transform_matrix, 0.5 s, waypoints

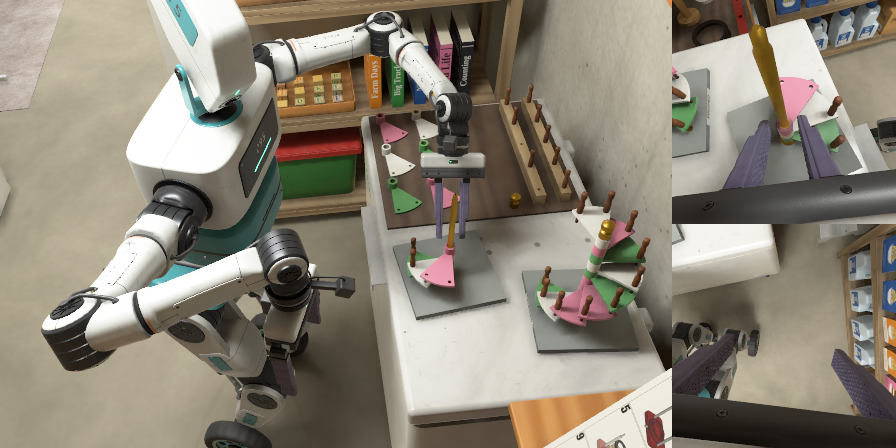R 338 -380 254, 0 0 -100, 0 -100 0, 128. L 531 31 132, 12 -60 -79, -98 -19 0, 36. Base. Camera 603 -910 1248, -21 62 -76, 96 26 -6
right matrix: 1.000 -0.001 0.000 0.338 -0.001 -1.000 0.000 -0.380 0.000 0.000 -1.000 0.254; gripper: 0.128
left matrix: 0.155 -0.981 0.117 0.531 -0.773 -0.194 -0.604 0.031 0.615 0.003 -0.789 0.132; gripper: 0.036
base: 0.000 0.000 0.000

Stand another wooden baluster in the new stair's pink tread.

left matrix: 0.231 -0.955 0.185 0.565 -0.741 -0.295 -0.603 0.087 0.631 0.002 -0.776 0.150
